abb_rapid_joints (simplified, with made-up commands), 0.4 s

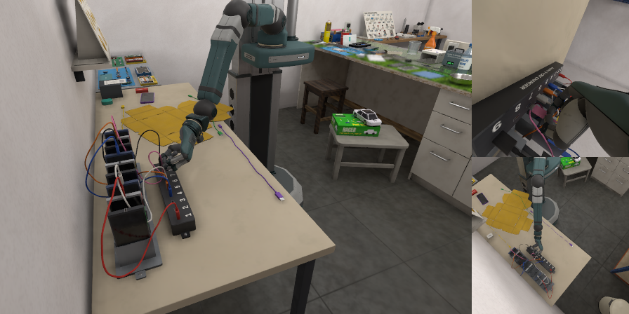R joints 50 75 69 -33 -80, 539 -618 82, 0 -92 -39, 99 4 -10, 0, tips 18 38 107, 19 53 109, 7 44 63. Torso joints 685. Base. Camera 1311 -693 556, -79 33 -51, 38 92 0
MoveAbsJ [50.0,75.4,69.5,-32.9,-80.5], v10, fine, tool0;
g_MoveTo 0.0;
Set_thumb [17.9,38.3,107.3];
Set_index [19.0,52.5,108.8];
Set_middle [6.5,43.9,63.1];
Set_torso [685.2];
Set_base [0.0,0.0,0.0];

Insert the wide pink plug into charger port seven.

MoveAbsJ [50.0,75.8,69.1,-33.0,-80.5], v10, fine, tool0;
Set_thumb [22.9,66.7,82.9];
Set_index [26.0,25.4,81.8];
Set_middle [6.5,43.9,63.0];
Set_base [0.1,0.0,0.0];
